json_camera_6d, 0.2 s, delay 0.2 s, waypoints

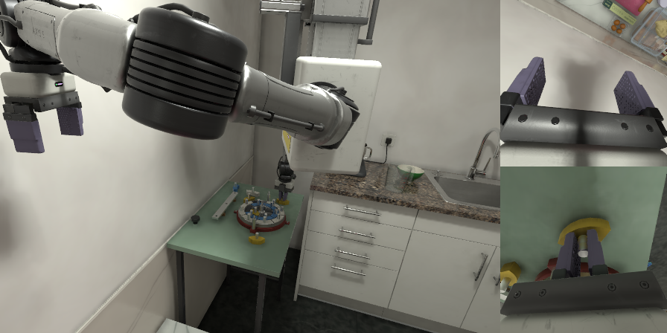R 181 170 1557, -6 93 36, 91 20 -37, 13. L -335 -52 480, -6 93 36, -3 36 -93, 94. Base. Camera 1572, 6 -93 -36
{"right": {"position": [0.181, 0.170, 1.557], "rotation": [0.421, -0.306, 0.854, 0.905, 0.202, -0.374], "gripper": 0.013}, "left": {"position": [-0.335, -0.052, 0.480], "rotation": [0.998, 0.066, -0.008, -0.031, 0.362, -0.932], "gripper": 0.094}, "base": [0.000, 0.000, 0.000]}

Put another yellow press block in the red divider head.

{"right": {"position": [0.182, 0.160, 1.554], "rotation": [0.426, -0.305, 0.852, 0.903, 0.208, -0.377], "gripper": 0.000}, "left": {"position": [-0.335, -0.052, 0.479], "rotation": [0.998, 0.066, -0.008, -0.031, 0.362, -0.932], "gripper": 0.094}, "base": [-0.001, 0.000, 0.000]}
